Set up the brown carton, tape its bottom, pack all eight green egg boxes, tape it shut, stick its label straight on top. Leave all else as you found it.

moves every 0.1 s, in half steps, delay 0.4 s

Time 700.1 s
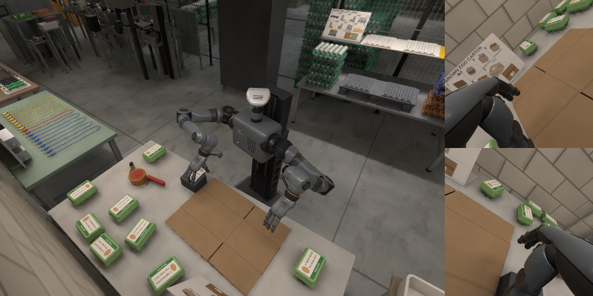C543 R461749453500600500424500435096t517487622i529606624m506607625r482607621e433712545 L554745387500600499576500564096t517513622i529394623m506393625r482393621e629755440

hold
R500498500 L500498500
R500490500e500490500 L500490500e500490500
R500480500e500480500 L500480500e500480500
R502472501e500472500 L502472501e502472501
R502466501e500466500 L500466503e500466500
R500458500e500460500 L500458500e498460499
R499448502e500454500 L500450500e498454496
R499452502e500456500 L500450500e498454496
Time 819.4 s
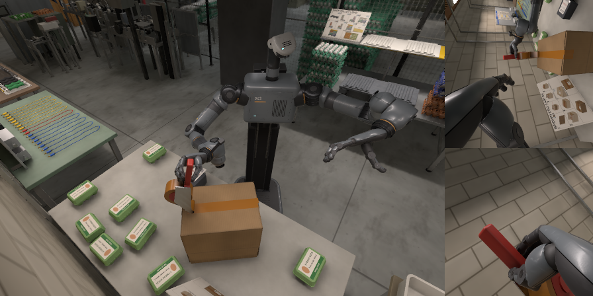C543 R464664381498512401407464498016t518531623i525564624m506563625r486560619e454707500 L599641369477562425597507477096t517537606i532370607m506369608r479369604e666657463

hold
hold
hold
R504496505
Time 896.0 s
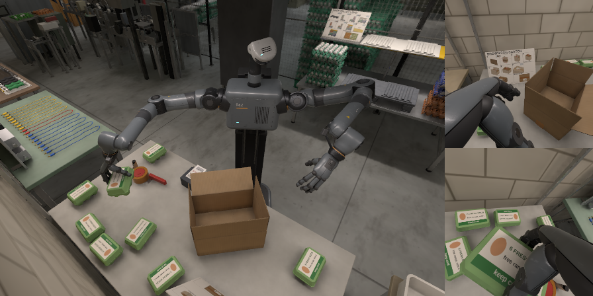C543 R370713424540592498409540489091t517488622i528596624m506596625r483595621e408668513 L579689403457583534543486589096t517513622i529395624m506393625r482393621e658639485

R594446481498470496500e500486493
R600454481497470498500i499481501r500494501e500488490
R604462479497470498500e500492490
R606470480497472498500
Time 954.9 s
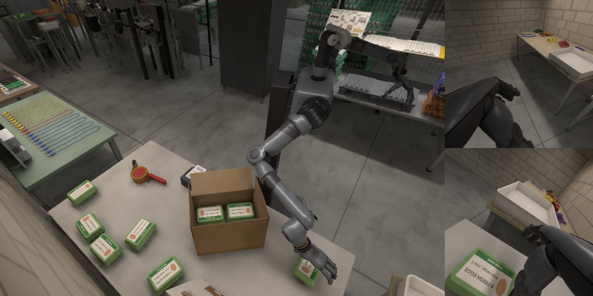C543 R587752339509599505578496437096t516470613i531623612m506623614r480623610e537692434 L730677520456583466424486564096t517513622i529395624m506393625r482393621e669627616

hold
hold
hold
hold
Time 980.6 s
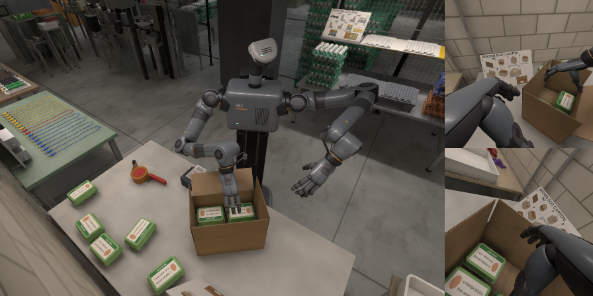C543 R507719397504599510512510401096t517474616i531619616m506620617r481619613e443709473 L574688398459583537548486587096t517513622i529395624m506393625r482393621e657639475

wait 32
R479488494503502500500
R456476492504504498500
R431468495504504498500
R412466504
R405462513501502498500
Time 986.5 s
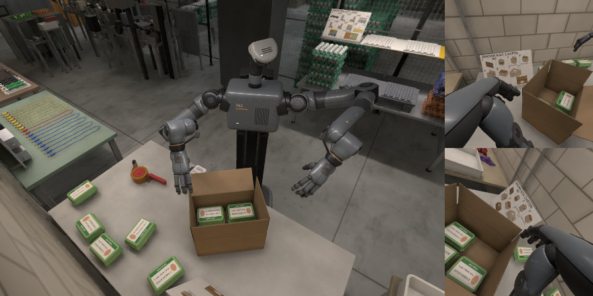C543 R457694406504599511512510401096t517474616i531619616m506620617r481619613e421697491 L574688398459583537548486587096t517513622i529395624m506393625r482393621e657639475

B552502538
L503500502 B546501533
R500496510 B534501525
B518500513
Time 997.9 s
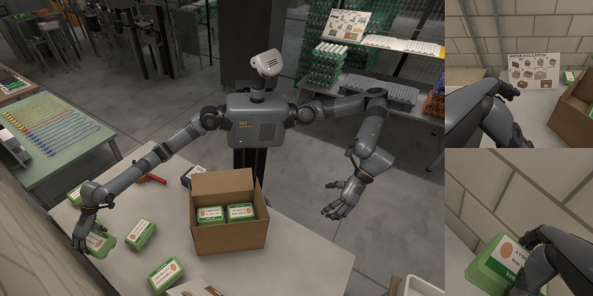C543 R361731355505599491460494409085t517491623i528592625m506592625r483591621e420698453 L592688372453583529532486594096t517513622i529395624m506393625r482393621e661639463

R589438502500486497500
R594444498500486497500
R598452497500488497500
R600458493500488497500
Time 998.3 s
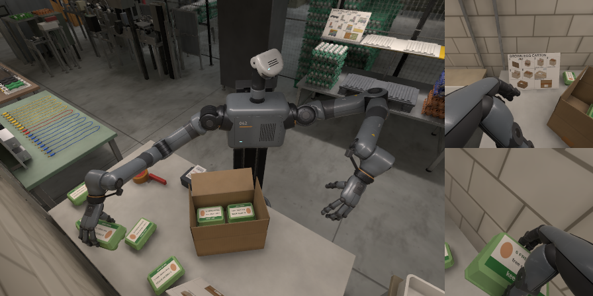C543 R378714355507599490470493405085t517491623i528592625m506592625r483591621e419698458 L592689372453583529532486594096t517513622i529395624m506393625r482393621e660639463

R600462491501486498500
R602466487500486500500
R604472486500486500500
R605478484500488500500
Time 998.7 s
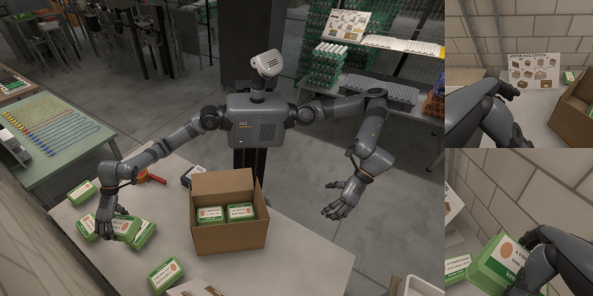C543 R398703356509599491479493403085t516491623i528592625m506592625r483591621e419699460 L592688372453583529532486594096t517513622i529395624m506393625r482393621e660639463

R604482481500488500500
R604486479500486500500
R605490477502486501500
R604494476502488501500
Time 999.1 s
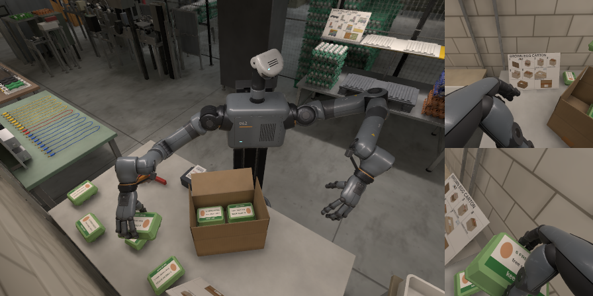C543 R420696353510599492489493401085t516491623i528592625m506592625r483591621e419699457 L592688372453583529532486594096t517513622i529395624m506393625r482393621e660639463

R604498476500488503500
R605502477500486503500
R605504477500486503500t501529504i499484500r500496500
R606504480500486503500
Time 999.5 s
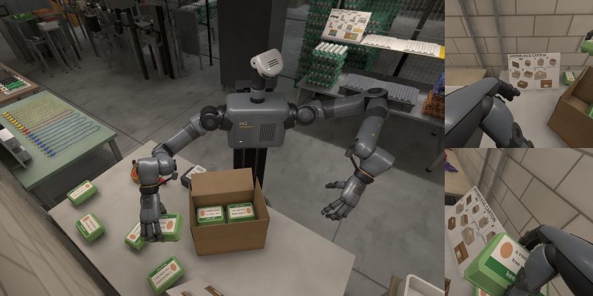C543 R443694349509599494499494400085t516491623i528592625m506592625r483591621e421698449 L592688372453583529532486594096t517513622i529395624m506393625r482393621e660639463

R605504484499486504500
R605502497500486507500
R603498510500484507500
R583492523501486506500
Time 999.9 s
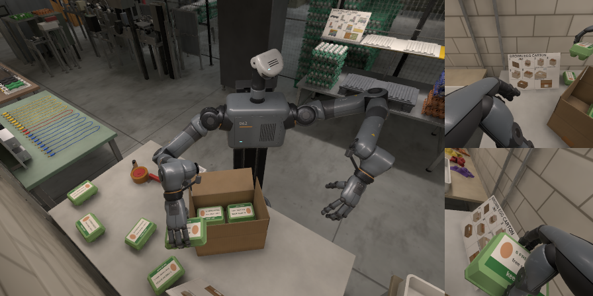C543 R465695344507600495509495401085t516491623i528592625m506592625r483591621e425697439 L593689372453583529532486594096t517513622i529395624m506393625r482393621e660639463

R557490528499490504500
R528492519499494502500
R507496508
hold
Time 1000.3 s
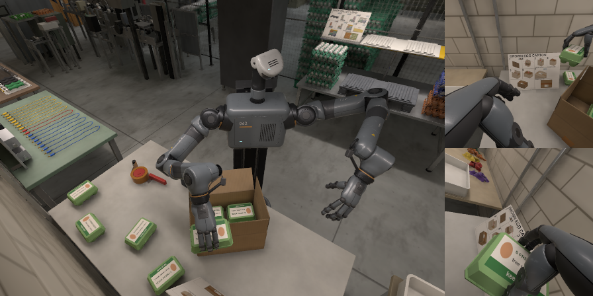C543 R488696343503600496520496402085t517491623i528592625m506592625r483591621e432696428 L593689372453583529532486594096t517513622i529395624m506393625r482393621e660639463

hold
hold
hold
hold
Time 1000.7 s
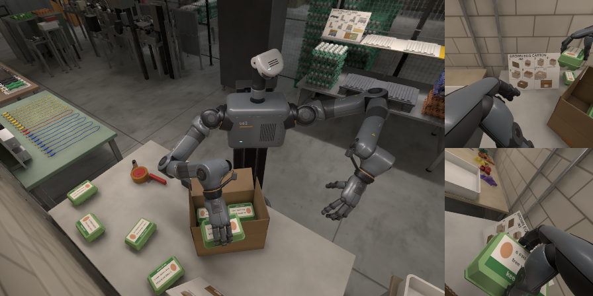C543 R496695347501600496524496403085t517491623i528592625m506592625r483591621e434696426 L593688372453583529532486594096t517513622i529395624m506393625r482393621e660639463

hold
B500500495
B500500482
B500500463
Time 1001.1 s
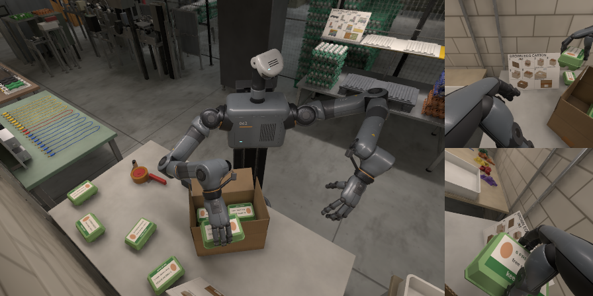C543 R496695347501600496524496403085t517491623i528592625m506592625r483591621e434696426 L593689372453583529532486594096t517513622i529395624m506393625r482393621e660639463

R496496502t501528504i500483500r499496500 L494500501 B500500446
B500500438
R493498502 B500500439
Ri500484500r499496500 L499498502 B500500447
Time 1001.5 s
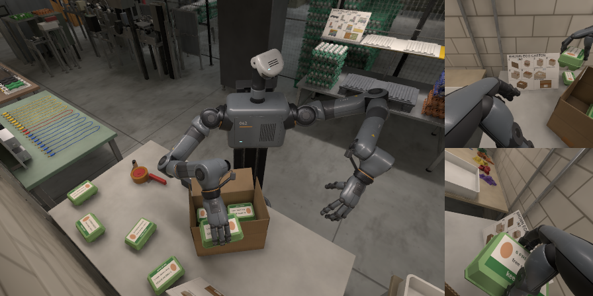C543 R493695348501600496523496403085t517491623i528592625m506592625r483591621e433696428 L591689371453583530534486593096t517513622i529395624m506393625r482393621e660639461

Ri500484500r499496500 B500500461
Ri500484500r499496500 B499500480
R507496500i500484500r499496500 L507500500 B494500499
R508496499i500484500r499496500 B482500512
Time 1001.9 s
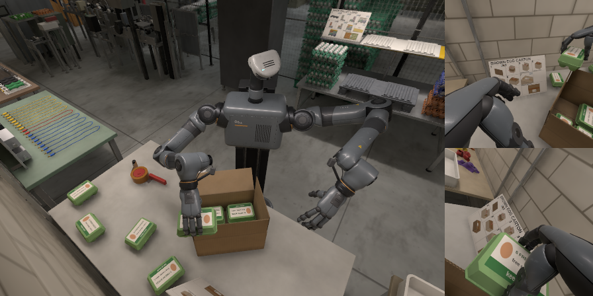C543 R469695357500600496506496400085t517490623i528592625m506592625r483591621e424696447 L568689363459583537549486586096t517513622i529395624m506393625r482393621e653639440

Ri500483500r499496500 L506498505 B467499520
Ri500483500r499496500 B455499523
Ri500483500r499496500 L507492520 B449499525
Rt501527504i500483500r499496500 B448499524
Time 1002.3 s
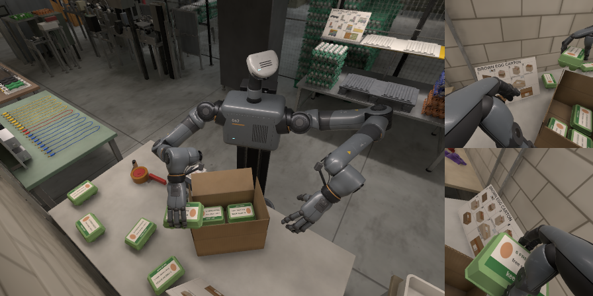C543 R459696363500600496498496400085t517490623i528592625m506592625r483591621e421696456 L559689362462583540555485582096t517513622i529395624m506393625r482393621e649639432

Ri500483500r499496500 B455499523
Ri500483500r499496500 B468500516
R497504488i500484500r499496500 B485500507
Ri500483500r499496500 L496506485
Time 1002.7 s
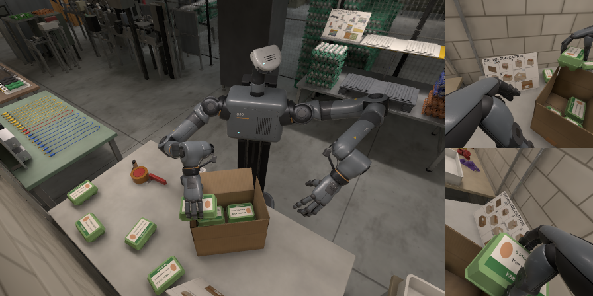C543 R474695375500600496506496400085t517490623i528592625m506592625r483591621e428696464 L574689381459583537549486586096t517513622i529395624m506393625r482393621e657639458

Ri500483500r499496500
Ri500483500r499496500
Ri500483500r499496500
Ri500483500r499496500
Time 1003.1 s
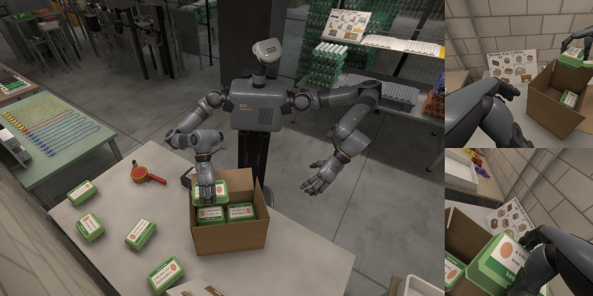C543 R483694387500600495511495401085t517490623i528592625m506592625r483591621e432696473 L582688399457583535545486588096t517513622i529395624m506393625r482393621e662639478

Ri500483500r499496500
Rt500527504i500483500r499496500 L500500500
Ri500483500r499496500
Ri500483500r499496500
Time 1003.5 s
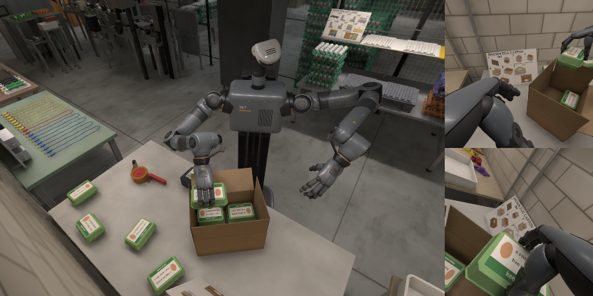C543 R482695385500600496510496401085t517490623i528592625m506592625r483591621e432696473 L581689397457583535545486588096t517513622i529395624m506393625r482393621e662639477

Ri500483500r499496500
Ri500483500r499496500
Ri500483500r499496500
Ri500483500r499496500
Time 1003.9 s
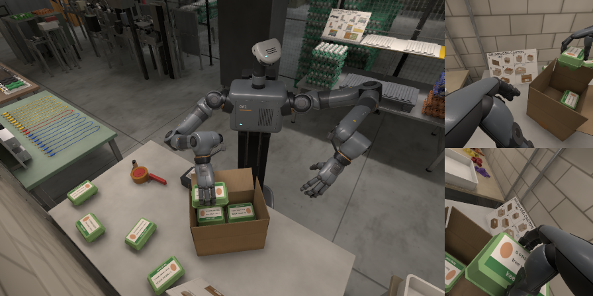C543 R482695386500600496511496401085t517490623i528592625m506592625r483591621e432696473 L582689397457583535545486588096t517513622i529395624m506393625r482393621e662639478

Ri500483500r499496500
Ri500483500r499496500
Ri500483500r499496500
Ri500483500r499496500
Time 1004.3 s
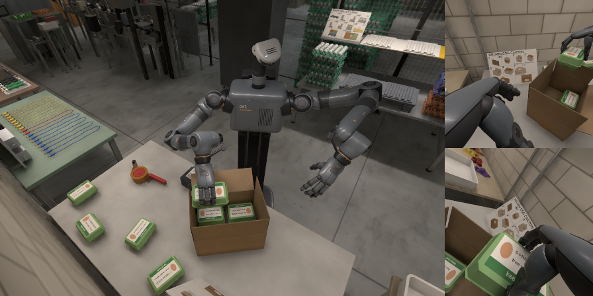C543 R483695386500600496511496401085t517490623i528592625m506592625r483591621e432696472 L582688398457583535545486588096t517513622i529395624m506393625r482393621e662639478

Rt500526504i500483500r499496500
Ri500483500r499496500
Ri500483500r499496500
Ri500483500r499496500
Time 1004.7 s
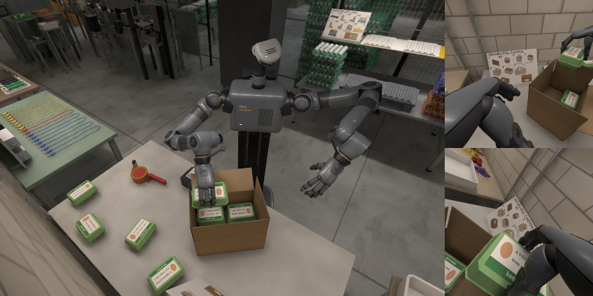C543 R483695386500600496511496401085t517490623i528592625m506592625r483591621e432696473 L582689397457583535545486588096t517513622i529395624m506393625r482393621e662639478

Ri500483500r499496500
Ri500483500r499496500
Ri500483500r499496500
Rt499526504i500483500r499496500
Ri500483500r499496500
Ri500483500r499496500
Rt500526504i500483500r499496500
Ri500483500r499496500
Ri500483500r499496500
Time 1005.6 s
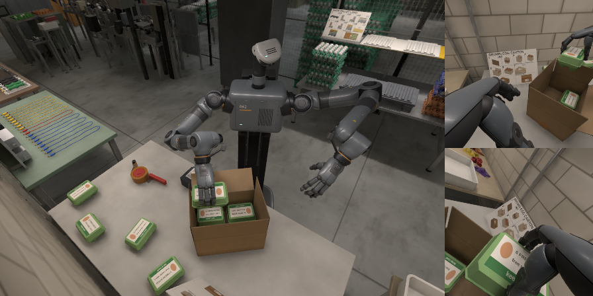C543 R483695386500600496511496401085t517490623i528592625m506592625r483591621e432696473 L582689397457583535545486588096t517513622i529395624m506393625r482393621e662639478

Ri500484500r499496500
Ri500484500r499496500
Rt501526504i500484500r499496500
Ri501484500r499496500
Ri501484500r499496500
Ri501484500r499496500
Ri501484500r499496500
Ri501484500r499496500
Ri501484500r499496500
Ri501484500r498496500
Ri501484500r498496500
Ri501484500r498496500
Ri501484500r498496500
Ri501484500r498496500
Ri501484500r498496500
Ri501484500m499488499r498496500
Ri501484500m499488499r498496500
Rt502526504i501484500m499488499r498496500
Ri501484500m499488499r498496500
Ri501484500m499488499r498496500
Ri501484500r498496500
R502506501t500526504i501484500m499489499r498496500
R503534500i501484500m499489499r498496500
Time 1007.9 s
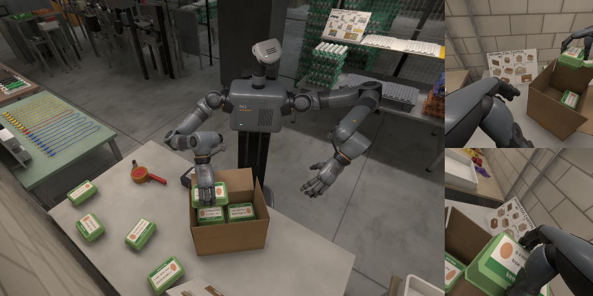C543 R483695386500600496511496401085t516490623i528591625m506591625r483591621e432696473 L582689397457583535545486588096t517513622i529395624m506393625r482393621e662639478

R503560500500498500500i501484500m499489499r498496500
R503570500i501484500m499489499r498496500
R501570498500498500500i501484500m499489499r498496500
R498572493i501484500m499489499r498496500
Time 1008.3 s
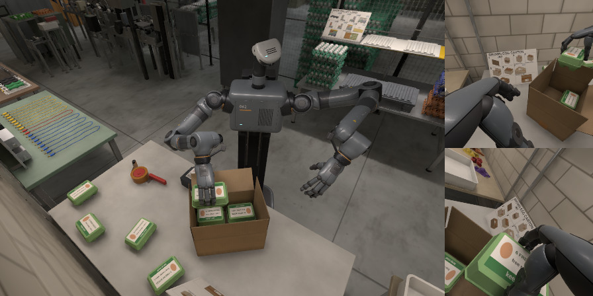C543 R483696386500600496511496401085t517489623i528591625m506591625r484590621e432697473 L582689397457583535545486588096t517513622i529395624m506393625r482393621e662639478

R494576491i501484500m499489499r498496500
R493578490i501484500r498496500
R493578490i501484500r498496500
R494576491i501484500m499489499r498496500
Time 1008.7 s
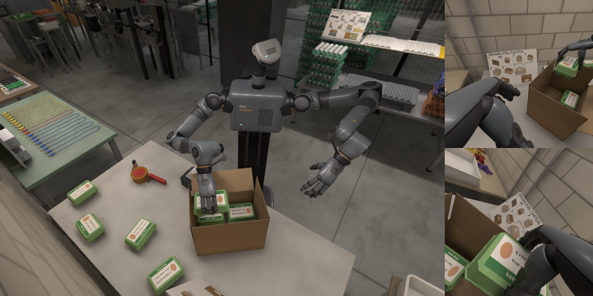C543 R483710385501600496512496401085t517489623i528591625m506591625r484590621e433702479 L582689397457583535545486588096t517513622i529395624m506393625r482393621e662639478

R496578492i501484500r498496500
R497580490i501484500r498496500
R497578490i501484500m499489499r498496500
R497578490t499526504i501484500r498496500
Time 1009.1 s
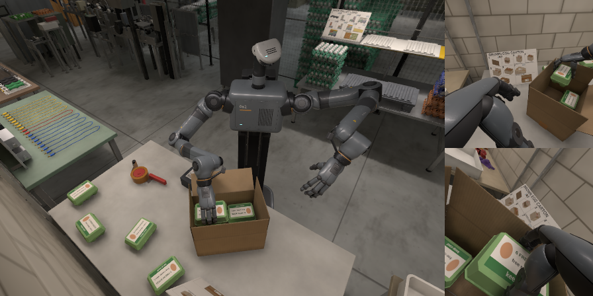C543 R482728383501600496512496401085t517489623i528591625m506591625r484590621e434707483 L582689397457583535545486588096t517513622i529395624m506393625r482393621e662639478

R497576490i501484500m499489499r498496500
R499574494i501484500m499489499r498496500
R500570497i501484500m499489499r498496500
R501566498i501485500m499489499r498496500
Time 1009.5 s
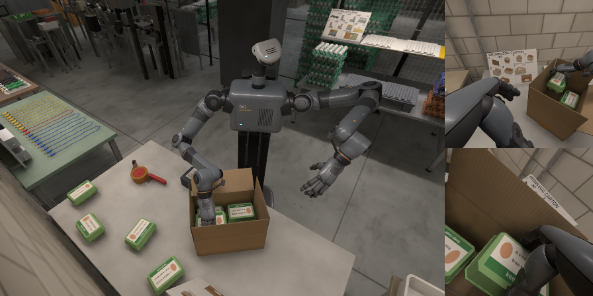C543 R481746380501600496512496401085t517489623i528591625m506591625r484590621e437712486 L582689397457583535545486588096t517513622i529395624m506393625r482393621e662639478

R501562498i501485500m499489499r498496500
R501552498t500526504i501485500r498496500
R501536498i501485500r498496500
R498516499i501485500r498496500
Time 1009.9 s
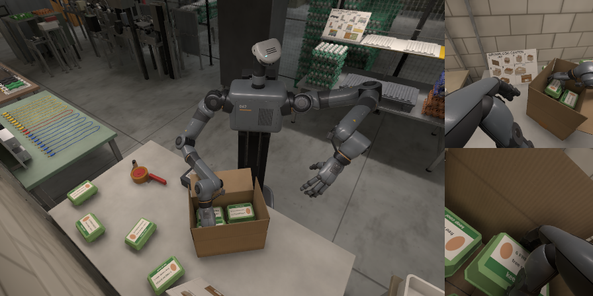C543 R480762380501600496512495401085t516489623i528591625m506591625r484590621e441716488 L582688398457583535545486588096t517513622i529395624m506393625r482393621e662639478

R500508500t500517503i501490500m500493499r499497500
Rt500504501i500498500m500498500r500499500
R500504500t500499500i500501500m500501500r500501500
R500492500i500501500
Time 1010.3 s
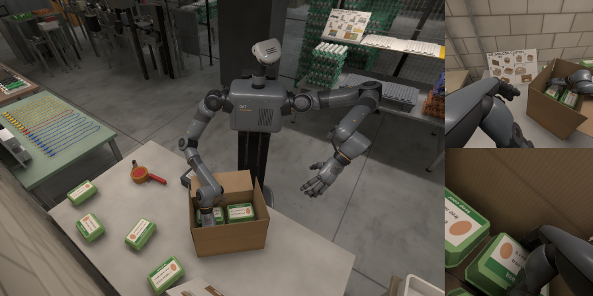C543 R481774379501600495512495401085t516489623i528591625m506591625r484590621e445719489 L582688398457583535545486588096t517513622i529395624m506393625r482393621e662639478

R500476500
R500450500e479482491
R500426503t500496497i500503500m500504499r500503500
R497410510t500489495i501513499m500518499r499512500
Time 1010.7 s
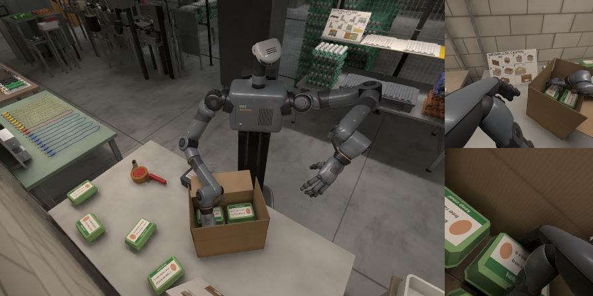C543 R481774379501600495512495401087t516489622i528592625m506592626r483591621e445719489 L582688398457583535545486588096t517513622i529395624m506393625r482393621e662639478

R500404517503500500500t500496498i501506501m500514499r499508500
R507410523507500498500t500493497i501510497m500514498r499511499
R514416528510498497500t500490495i501509495m500511495r499515495
R517418530511498498500t501486491i502518491m500511493r498518492
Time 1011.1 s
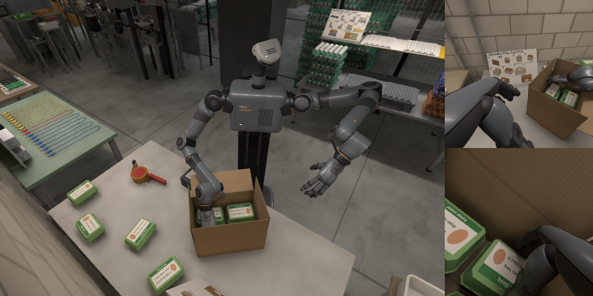C543 R481765380501600495512495401088t516488622i528593625m506592625r483592621e441716489 L582689398457583535545486588096t517513622i529395624m506393625r482393621e662639478

R518420529511500498500t501492494i502514493m500509494
R518420529511500498500t501498498i501511493
R518420529511500498500t500502502i501507495r500502499
R517422530511500498500i501506496
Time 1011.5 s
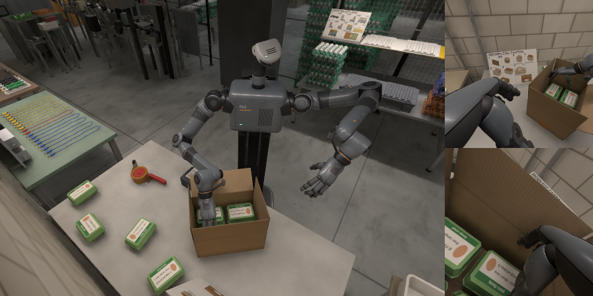C543 R482745384502600498513498401096t516478617i529604624m506610623r482607620e436712488 L582689397457583535545486588096t517513622i529395624m506393625r482393621e662639478

R513430525511500498500t500502503i501506496
R508458516i501506496
Ri501505496
Rt499497498
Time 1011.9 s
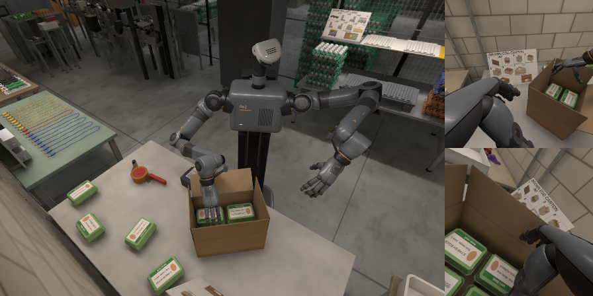C543 R486728391503600506513505401096t517470613i530615619m506619617r481619613e434708484 L582689397457583535545486588096t517513622i529395624m506393625r482393621e662639478

Ri500504497
Ri500504497
R500500500
hold
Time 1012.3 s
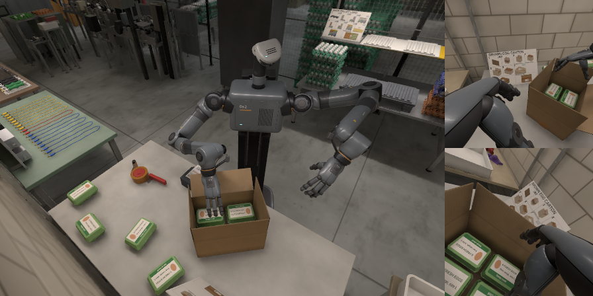C543 R488718394503599510513510401096t518476617i530618618m506619617r481620613e434705481 L582689398457583535545486588096t517513622i529395624m506393625r482393621e662639478

Rt500501500
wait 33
R487480498
R470458497503502500500
R447442500
R428434506
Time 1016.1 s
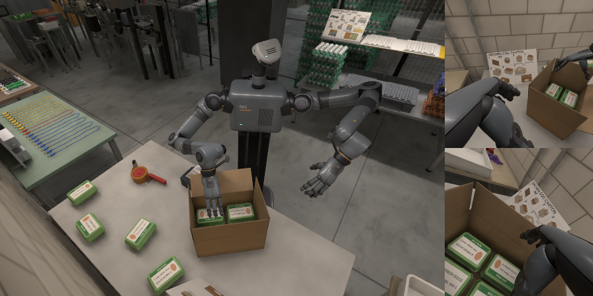C543 R488719394503599510513510401096t517476616i530618618m506619617r481620613e434705480 L582689397457583535545486588096t517513622i529395624m506393625r482393621e662639478

R420432512
R422434516
R440442517498500499500i500503497
R460452513497498500500i500503497
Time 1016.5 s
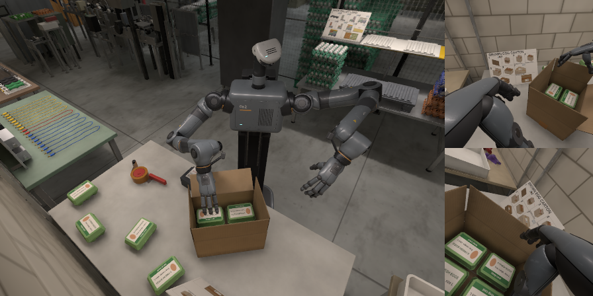C543 R481711394504599512512511401096t517476616i530618618m506619617r481620613e432702480 L582689397457583535545486588096t517513622i529395624m506393625r482393621e662639478

R480472507i500503497
Ri500504497
hold
hold
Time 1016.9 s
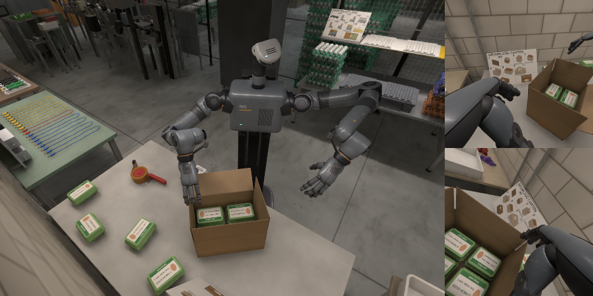C543 R465697397504599511512510401096t517476616i530618618m506619617r481620613e427696483 L582688398457583535545486588096t517513622i529395624m506393625r482393621e662639478

hold
hold
hold
hold
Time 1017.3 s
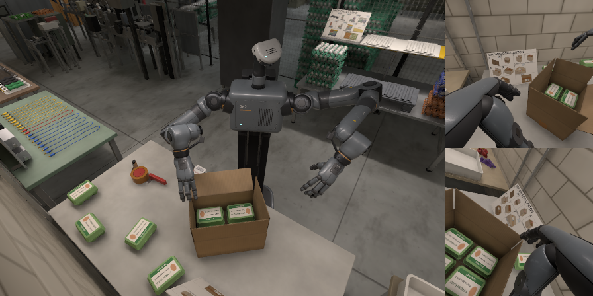C543 R463693397504599510513510401096t517476616i530618618m506619617r481620613e426695483 L582689397457583535545486588096t517513622i529395624m506393625r482393621e662639478

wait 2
B500500502
B500500508
B500500516
B500500525
L504500501 B500500533
R504500498 B500500541
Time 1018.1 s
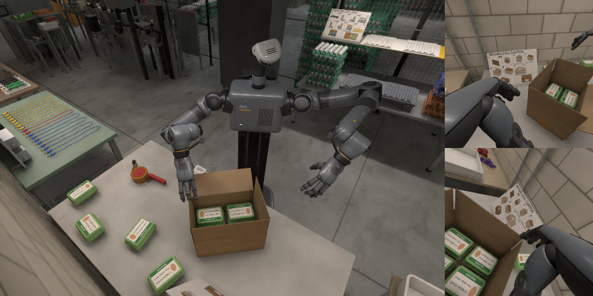C543 R463694397504599510513510401096t517476616i530618618m506619617r481620613e426695483 L582689398457583535544486589096t517513622i529395624m506393625r482393621e662639478

B500500547
B500500553
R502498501 B500500559
L502500501 B500500564
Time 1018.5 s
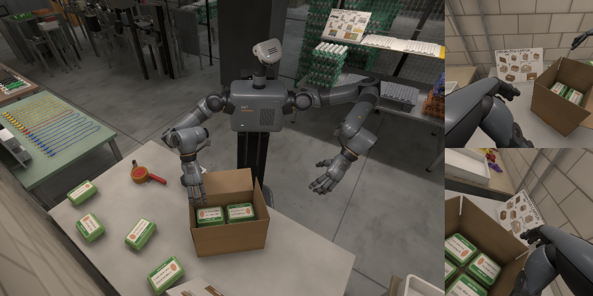C543 R473694391503599511521510403096t517476616i530618618m506619617r481620613e428695475 L592689401455583531537486592096t517513622i529395624m506393625r482393621e664639486

B500500569
R502500501 B500500573
B500500577
B499500581
